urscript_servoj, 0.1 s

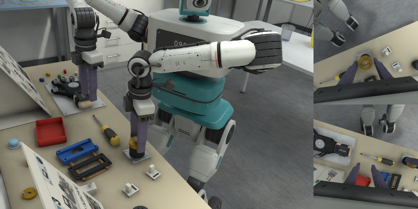R joints 135 43 -124 113 -60 79 -107, 401 -201 123, 0 0 -100, 28 96 0, 44. L joints 115 16 -112 95 114 -74 33, 439 36 58, 0 -1 -100, 62 79 -1, 63. Torso joints 245. Base. Camera 1018 432 616, -74 -43 -52, -54 84 7
servoj([2.3625, 0.7485, -2.1669, 1.9703, -1.0543, 1.3732, -1.8620]) # right
rq_move(167) # right
servoj([2.0069, 0.2735, -1.9607, 1.6598, 1.9843, -1.2861, 0.5811]) # left
rq_move(129) # left
set_torso([0.245])
set_base([0.000, 0.000, 0.0000])

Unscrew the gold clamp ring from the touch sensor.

servoj([2.3635, 0.7481, -2.1663, 1.9691, -1.0525, 1.3753, -1.8627]) # right
servoj([1.9636, 0.2873, -1.9050, 1.6588, 1.9385, -1.3324, 0.1210]) # left
set_torso([0.244])
set_base([0.000, 0.000, -0.0001])
